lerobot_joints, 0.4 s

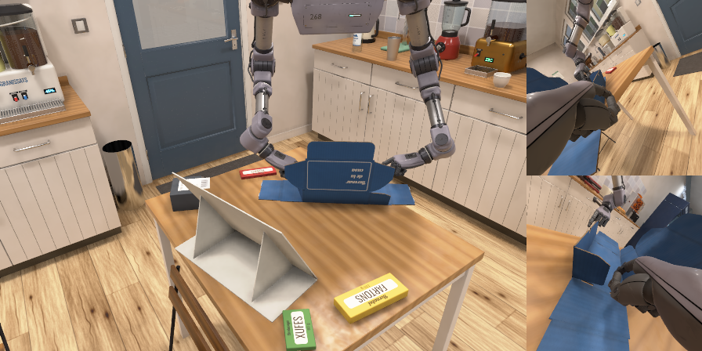R joints -36 5 102 58 -62 -96, 140 -147 48, 4 19 -98, 28 94 19, 0, tips 33 78 95, 26 110 122, 5 40 64, -11 37 59, -27 36 54. L joints -30 23 76 86 -76 -131, 55 260 8, -2 -35 -94, 6 94 -35, 0, tips 33 -78 94, 26 -110 121, 5 -40 64, -11 -38 59, -27 -36 55. Torso joints 689. Base. Camera 1379 -161 810, -86 -6 -51, -5 100 -4
{"right_j1.pos": -35.7, "right_j2.pos": 4.8, "right_j3.pos": 102.5, "right_j4.pos": 57.8, "right_j5.pos": -62.4, "right_j6.pos": -96.2, "right_grip.pos": 0, "right_thumb_x.pos": 32.9, "right_thumb_y.pos": 78.2, "right_thumb_z.pos": 94.6, "right_index_x.pos": 26.5, "right_index_y.pos": 110.3, "right_index_z.pos": 121.6, "right_middle_x.pos": 5.0, "right_middle_y.pos": 40.3, "right_middle_z.pos": 64.2, "right_ring_x.pos": -11.2, "right_ring_y.pos": 37.4, "right_ring_z.pos": 59.1, "right_little_x.pos": -26.8, "right_little_y.pos": 35.9, "right_little_z.pos": 54.3, "left_j1.pos": -29.5, "left_j2.pos": 22.9, "left_j3.pos": 76.4, "left_j4.pos": 85.8, "left_j5.pos": -75.6, "left_j6.pos": -131.2, "left_grip.pos": 0, "left_thumb_x.pos": 32.7, "left_thumb_y.pos": -78.2, "left_thumb_z.pos": 94.3, "left_index_x.pos": 26.4, "left_index_y.pos": -109.8, "left_index_z.pos": 121.3, "left_middle_x.pos": 5.0, "left_middle_y.pos": -40.1, "left_middle_z.pos": 63.5, "left_ring_x.pos": -11.2, "left_ring_y.pos": -37.6, "left_ring_z.pos": 58.9, "left_little_x.pos": -26.9, "left_little_y.pos": -36.2, "left_little_z.pos": 54.5, "t1.pos": 688.7, "forward.pos": 0.0, "left.pos": 0.0, "turn_left.pos": 0.0}

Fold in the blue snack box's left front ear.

{"right_j1.pos": -31.8, "right_j2.pos": 4.0, "right_j3.pos": 93.2, "right_j4.pos": 59.7, "right_j5.pos": -60.0, "right_j6.pos": -101.8, "right_grip.pos": 0, "right_thumb_x.pos": 33.0, "right_thumb_y.pos": 78.4, "right_thumb_z.pos": 94.7, "right_index_x.pos": 26.1, "right_index_y.pos": 110.2, "right_index_z.pos": 121.6, "right_middle_x.pos": 5.0, "right_middle_y.pos": 40.0, "right_middle_z.pos": 64.5, "right_ring_x.pos": -11.1, "right_ring_y.pos": 36.9, "right_ring_z.pos": 59.6, "right_little_x.pos": -26.7, "right_little_y.pos": 35.9, "right_little_z.pos": 54.2, "left_j1.pos": -28.8, "left_j2.pos": 22.8, "left_j3.pos": 75.4, "left_j4.pos": 85.4, "left_j5.pos": -76.0, "left_j6.pos": -131.4, "left_grip.pos": 0, "left_thumb_x.pos": 32.7, "left_thumb_y.pos": -78.4, "left_thumb_z.pos": 94.9, "left_index_x.pos": 26.4, "left_index_y.pos": -109.8, "left_index_z.pos": 121.3, "left_middle_x.pos": 5.0, "left_middle_y.pos": -39.6, "left_middle_z.pos": 63.9, "left_ring_x.pos": -11.1, "left_ring_y.pos": -37.6, "left_ring_z.pos": 58.8, "left_little_x.pos": -26.6, "left_little_y.pos": -36.3, "left_little_z.pos": 54.5, "t1.pos": 688.8, "forward.pos": 0.0, "left.pos": 0.0, "turn_left.pos": 0.0}
